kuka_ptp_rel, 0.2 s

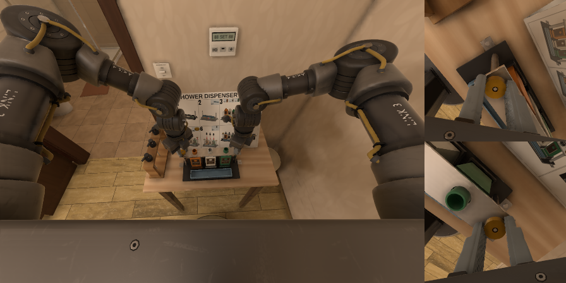R joints 93 15 -111 109 -70 -3 124, 454 -115 939, -1 0 -100, 85 -53 0, 24. L joints 102 13 -126 114 -55 -2 -124, 441 129 938, 0 0 -100, 76 -65 0, 23. Torso joints 811. Base. Head 0 56. Camera 121 -1 1495, 56 0 -83, 0 -100 0

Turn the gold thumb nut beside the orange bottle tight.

R: PTP_REL {A1 -0.08, A2 0.24, A3 0.71, A4 0.54, A5 -0.73, A6 -0.46, A7 23.96}
R: GRIP(0.0)
L: PTP_REL {A1 1.40, A2 -0.94, A3 -1.63, A4 0.29, A5 1.63, A6 0.56, A7 -23.36}
L: GRIP(0.4)
SET_torso({t1 -2.8})
